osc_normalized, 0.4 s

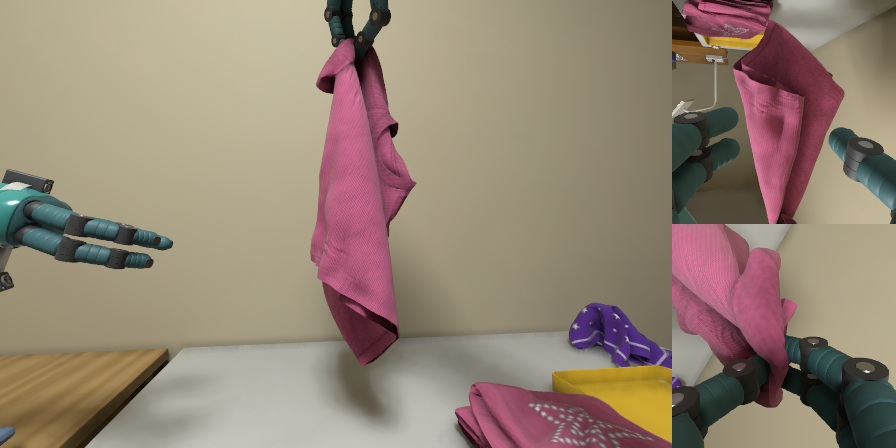R 606 -75 568, 61 0 -79, 63 61 48, 0, tips 0 -13 143, 12 0 145, -12 0 146. L 535 168 286, 24 -93 -28, 97 24 2, 59, tips 0 39 145, 12 -38 146, -12 -38 146. Base. Head -6 0. Camera 198 -9 310, 99 -10 0, -10 -99 0

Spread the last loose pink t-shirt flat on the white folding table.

[0.006, 0.008, -0.003, 0.268, -0.011, -0.351, 1.00, 0.000, 0.000, 0.000, 0.000, 0.000, 0.000, 0.000, 0.000, 0.000, -0.032, -0.028, -0.012, -0.032, -0.008, 0.051, 0.05, 0.000, 0.000, 0.000, 0.000, 0.000, 0.000, 0.000, 0.000, 0.000, 0.000, 0.000, 0.000, 0.000, 0.000]
